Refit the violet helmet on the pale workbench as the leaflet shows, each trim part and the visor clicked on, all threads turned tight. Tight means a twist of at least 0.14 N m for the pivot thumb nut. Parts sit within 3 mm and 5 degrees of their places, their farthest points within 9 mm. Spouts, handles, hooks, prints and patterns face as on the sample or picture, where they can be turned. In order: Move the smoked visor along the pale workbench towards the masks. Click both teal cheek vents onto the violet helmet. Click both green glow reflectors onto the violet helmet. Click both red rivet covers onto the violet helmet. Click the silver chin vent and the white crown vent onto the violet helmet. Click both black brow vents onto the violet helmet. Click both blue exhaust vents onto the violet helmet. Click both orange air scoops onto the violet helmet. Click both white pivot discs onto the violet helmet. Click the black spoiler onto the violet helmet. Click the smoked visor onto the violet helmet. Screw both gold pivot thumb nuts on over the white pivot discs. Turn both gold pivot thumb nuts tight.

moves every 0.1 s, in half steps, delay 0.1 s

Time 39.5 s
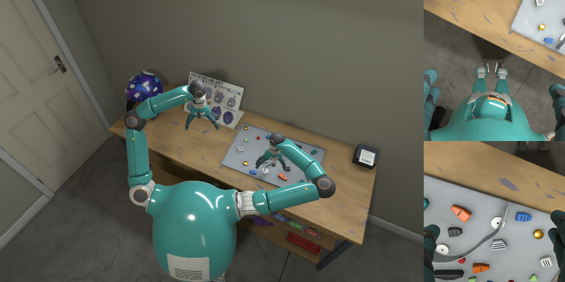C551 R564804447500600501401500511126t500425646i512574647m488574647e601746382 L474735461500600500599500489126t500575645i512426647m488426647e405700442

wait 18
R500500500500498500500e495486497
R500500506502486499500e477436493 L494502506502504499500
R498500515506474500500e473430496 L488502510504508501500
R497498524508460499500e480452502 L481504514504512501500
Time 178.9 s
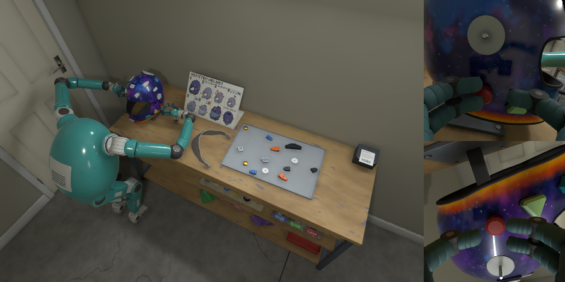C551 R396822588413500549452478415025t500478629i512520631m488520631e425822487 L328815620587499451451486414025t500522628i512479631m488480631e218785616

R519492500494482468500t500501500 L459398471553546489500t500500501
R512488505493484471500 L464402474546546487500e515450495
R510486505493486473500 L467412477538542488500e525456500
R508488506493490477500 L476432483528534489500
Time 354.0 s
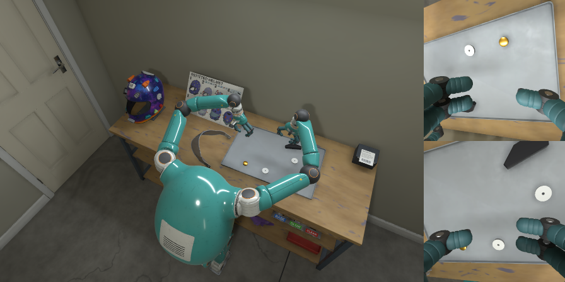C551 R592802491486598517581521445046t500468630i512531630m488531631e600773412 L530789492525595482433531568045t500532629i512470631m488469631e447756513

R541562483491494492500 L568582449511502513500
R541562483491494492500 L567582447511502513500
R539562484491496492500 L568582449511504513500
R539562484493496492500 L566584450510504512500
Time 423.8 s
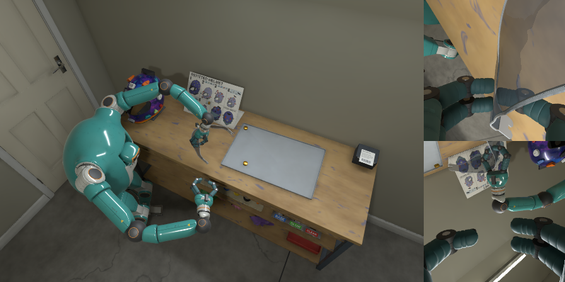C551 R475787416504503600408461504034t500474630i512525630m488525631e398786353 L458824499467594490586534538000t500509629i512494630m488494630e420739541

R469534568504526532500i500507501 L491494505487510493500t500481485i500516489
R460542586507534542500m500503500 L490494507485512492500
R452550599513540548500 L488494510482514491500
R449556604516544551500 L488494510481514491500
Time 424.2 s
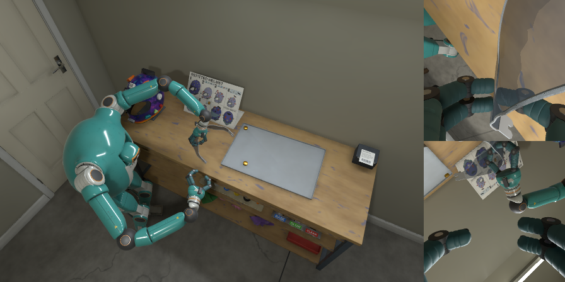C551 R468795432524502597424438520049t500466631i512532632m488533632e387792346 L457823500470594483590533528000t500509629i512494630m488494630e418738548

R446558601523546552500 L488494510481514491500
R443558598529546552500 L486494509482516489500
R438562595533548552500 L486494509482516489500
R438562591537550549500 L488494508482514489500
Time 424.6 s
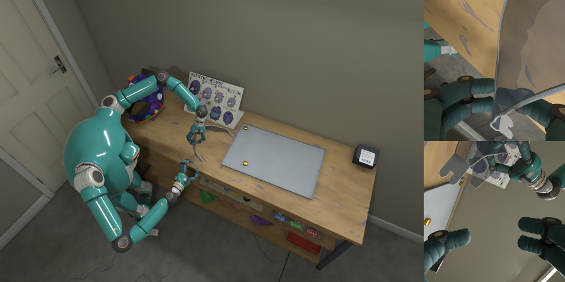C551 R457808454555500584462411525050t500466631i512533632m488533632e379801346 L454822502475593473595529512000t500509629i512494630m488494630e414737557

R444560583539546542500 L488496508484512488500
R454552573536542535500 L490496507486512490500
R474536558528532523500e425592620 L494496506489510493500
R495522544519520515500e454552592 L495496504492506494500
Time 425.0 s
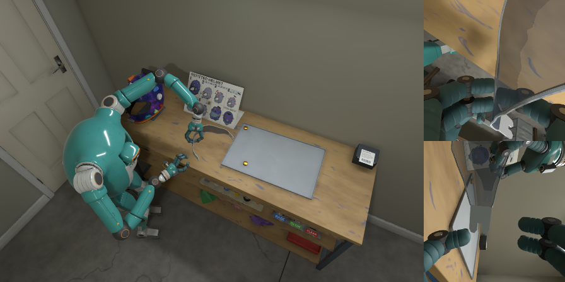C551 R445820471579500561496400505050t500466631i512533632m488533632e364829368 L452821503479591464597523500000t500509629i512494630m488494630e409738566

R503512524509510508500e478524551
Re493508517
R500502500500500500500
L500500500
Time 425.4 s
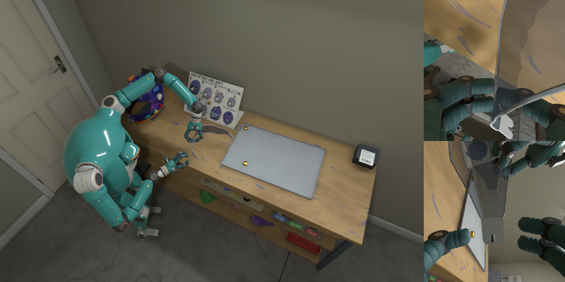C551 R446822476583500556501400499050t500466631i512533632m488533632e357836381 L451821504480590462598521498000t500509629i512494630m488494630e408738568

R503500501
R511502507501498502500
R521502512
R526500517499498503500
R529502518
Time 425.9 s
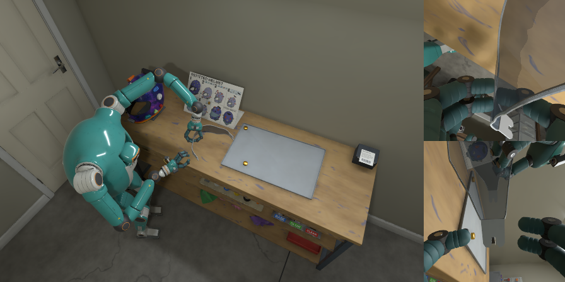C551 R448822477582501557502400499050t500466631i512533632m488533632e360836382 L451821504480590462598521498000t500509629i512494630m488494630e408738568

R527502519
R524500516
R518500511 Li500516488m500518487
R513500508
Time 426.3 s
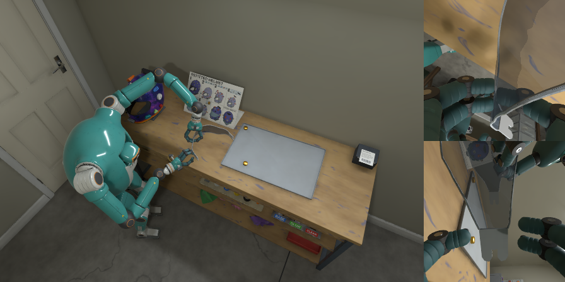C551 R453823481582502557503400499050t500466631i512533632m488533632e366835386 L451821504480590462598521498000t500509629i512494630m488494630e408738568

R509502508
R506500506
hold
hold
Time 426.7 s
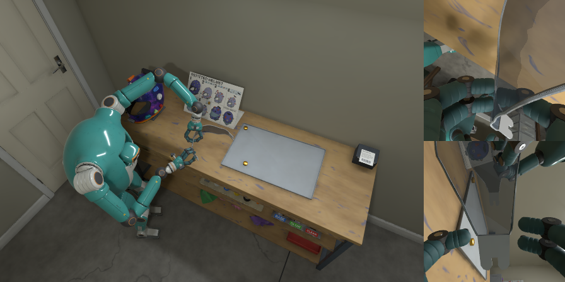C551 R456823483582502557503400499050t500466631i512533632m488533632e368835388 L451821504480590462598521498000t500509629i512494630m488494630e408738568

hold
Rt500505499i500495499m500495499
hold
hold
Rt500503499i500494499m500494499
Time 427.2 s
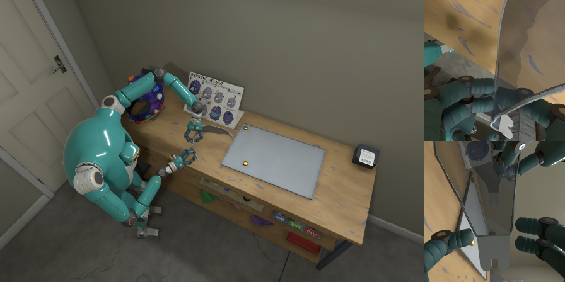C551 R456823483582502557503400499042t500470630i512529631m488529631e368834388 L451821504480590462598521498000t500509629i512494630m488494630e408738568

Rt500507500
Rt500506500i500495500m500495500
Rt500504500i500495500m500495500
Rt500497499i500500499m500495500
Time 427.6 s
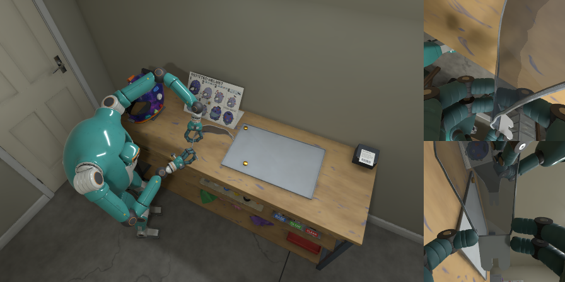C551 R456823483582502557503400500033t500475630i512525631m488524630e368834388 L451821504480590462598521498000t500509629i512494630m488494630e408738568

Rt500502498i500497499m500497499
Rt500512494i500490496m500491496
Rt500521489i500483492m500486492
Rt500521488i500482491m500484491
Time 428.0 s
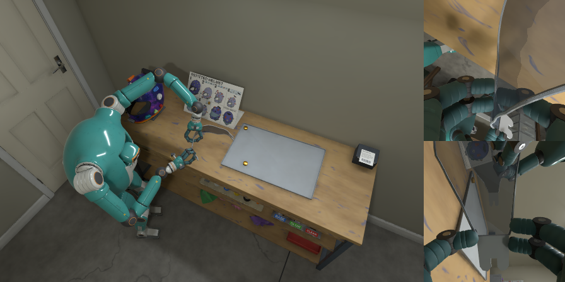C551 R456823483582502557503400499031t500475629i512524630m488521630e368834388 L451821504480590462598521498000t500509629i512494630m488494630e408738568

Rt500522488i500481491m500482491 Lt500481486i500517487
R500498500500498500500t500519490i500482492
Rt500516492i500485493m500486495
Rt500514493i500487494m500488496
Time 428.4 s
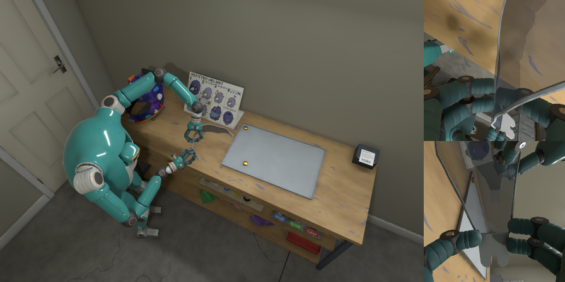C551 R456823482582502557503400500026t500478628i512521630m488519629e368834387 L451821504480590462598521499000t500509629i512494630m488494630e408738568

Rt500511495i500489495m500491497
Rt500506497i500494497m500495498
Rt500500499i500499500m500499500
R501500502t500498500i500502500m500501500
Rt500497500i500503500m500503500
Rt500496501i500505500m500505500
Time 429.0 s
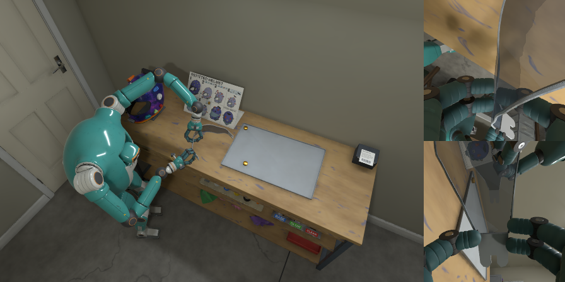C551 R456823482582502557503400500026t500477628i512521630m488519629e368834387 L451821504480590462598521499000t500509629i512494630m488494630e408738568

Rt500491501i500509500m500510501
Rt500489502m500509501
Rt500489502
Rt500490503 L500498500499502498500
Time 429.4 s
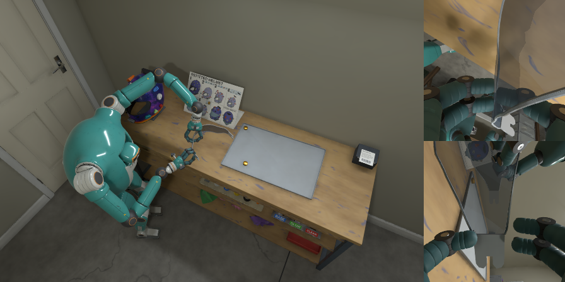C551 R456822483582502558503400499039t500472628i512529630m488527630e368834387 L451821504480590462598521499000t500509630i512494630m488494631e408738568

R500500500t500498501
Rt500502500
Rt500504499
hold
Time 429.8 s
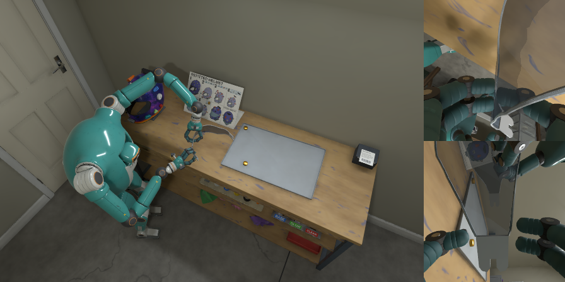C551 R456823483582502558503400500048t500465630i512531630m488530630e368834387 L451821504480590462598520498000t500509630i512494630m488494630e408738568

Rm500501501
R503500501t500501500
R505500503501498497500
R505500503503496497500
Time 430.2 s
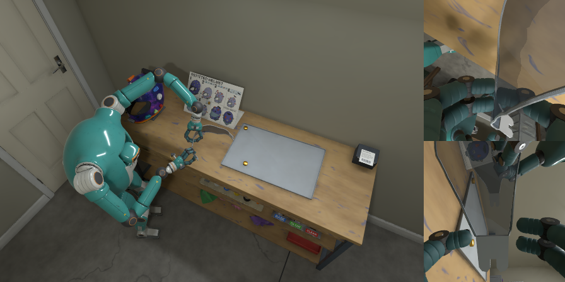C551 R456823483582502558502400500046t500468629i512531630m488531631e368834387 L451821504480590462598520498000t500509630i512494630m488494630e408738568

hold
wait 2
Rt500507500i500495500m500495500
hold
Ri500495500m500495500
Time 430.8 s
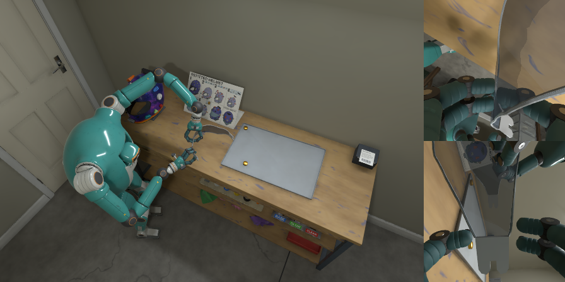C551 R457823483581500559501400498044t500469629i512530630m488530631e368834387 L451821504480590462598520498000t500509630i512494630m488494630e408738568

Rt500503500i500495500m500495500
Rt500497500i500495500m500495500
Ri500498500m500495500
Ri500501500m500495500
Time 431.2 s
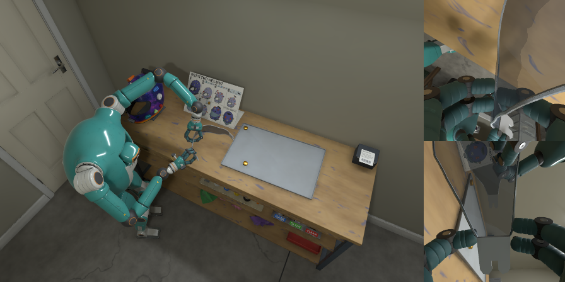C551 R457823483581500559501400498034t500474630i512525631m488524631e368834387 L451821504480590462598520498000t500509630i512494630m488494630e408738568

Rm500495500
Rm500495500
Rt500506499i500496499m500497499
Rt500515494i500489496m500491495
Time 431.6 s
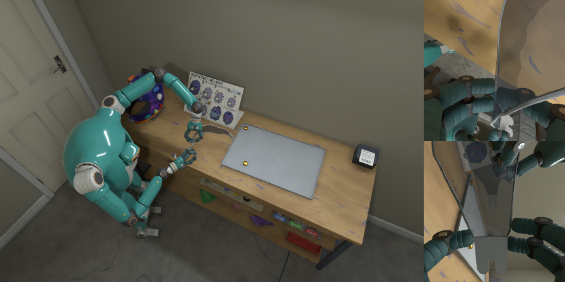C551 R457823483581500559501400498035t500471630i512525631m488519631e368834387 L451821504480590462598520498000t500509630i512494630m488494631e408738568

Rt500523489i500482492m500485491
Rt500522488i500482491m500482489
Rt500519490i500482491m500485492
Rt500511496i500487495m500491497
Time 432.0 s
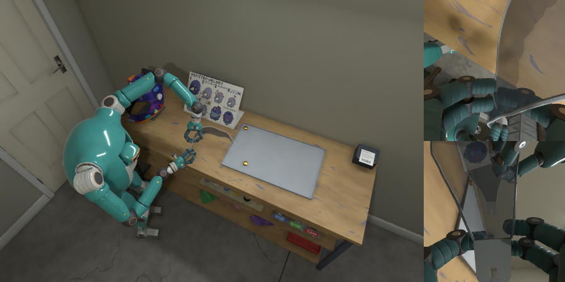C551 R457823483581500559501400498005t500488623i512513626m488507624e368834388 L451821503480590462598521497000t500509630i512495630m488493631e408738568

Rt500508499i500491498m500493501
Rt500508498i500491499m500492500 Lt500481486i500516486m500520486
Rt500505499i500495499m500496500
Rt500492504i500509504m500510504
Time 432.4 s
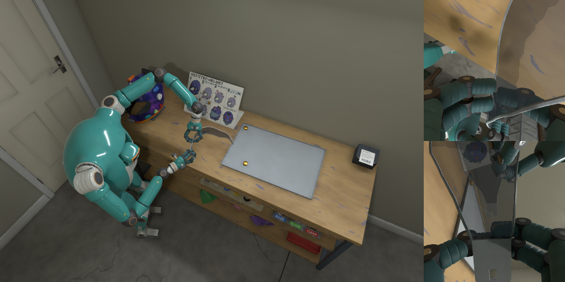C551 R457823483581500559501400498000t500496623i512504625m488501625e368834388 L451821504480590462598521496000t500509630i512495630m488493631e408738568

Rt500476507i500522506m500521506
Rt500474507i500528506m500526506
Rt500473505i500527504m500525504
Rt500486503i500520501
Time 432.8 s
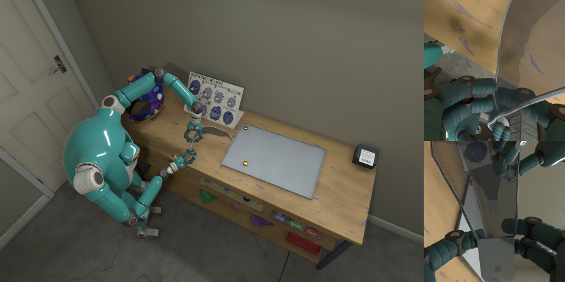C551 R457823483581500559501400498014t500483628i512515630m488513629e368834388 L451821504480590462598521496000t500509630i512495630m488493630e408738568

Rt500494501i500509500
Rt500501500i500500499
Rt500502499i500496500m500501500
Ri500496500
